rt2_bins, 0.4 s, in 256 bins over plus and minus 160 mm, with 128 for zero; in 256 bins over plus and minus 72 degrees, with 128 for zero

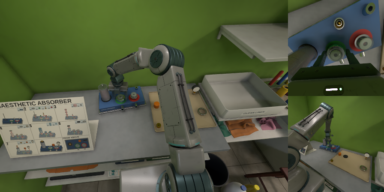R 610 206 73, 0 0 -100, -24 -97 0, 64. Base. Camera 2 138 723, 67 -10 -73, -15 -99 0

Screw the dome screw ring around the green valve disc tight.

0 128 128 128 128 128 129 200 128 128 128
